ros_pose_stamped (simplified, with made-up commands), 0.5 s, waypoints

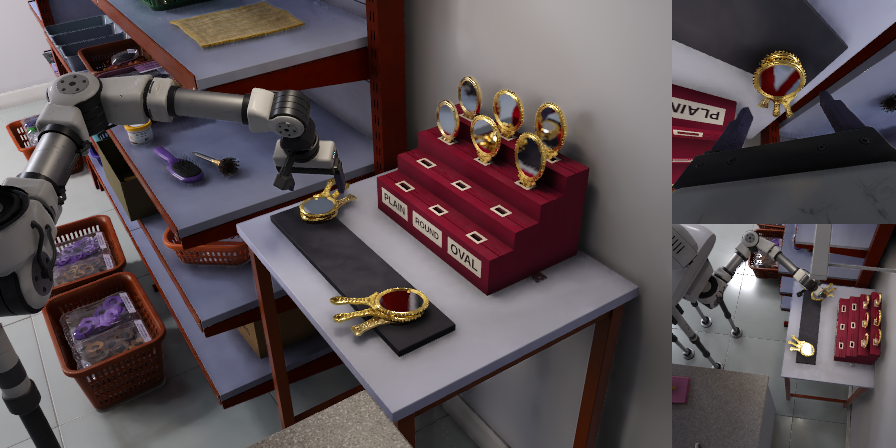R 732 332 86, 20 40 -89, -90 44 0, 94. Base. Camera 561 -805 738, 15 82 -55, 97 -23 -8
pose: {position: {x: 0.7320, y: 0.3321, z: 0.0859}, orientation: {x: -0.513, y: 0.827, z: 0.122, w: 0.196}}
gripper: {position: 0.0939}
base: {forward: 0.0000, left: 0.0000, turn_left: 0.000}

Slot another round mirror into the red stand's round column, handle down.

pose: {position: {x: 0.7347, y: 0.3332, z: 0.0481}, orientation: {x: -0.506, y: 0.831, z: 0.121, w: 0.198}}
base: {forward: -0.0002, left: -0.0001, turn_left: 0.000}
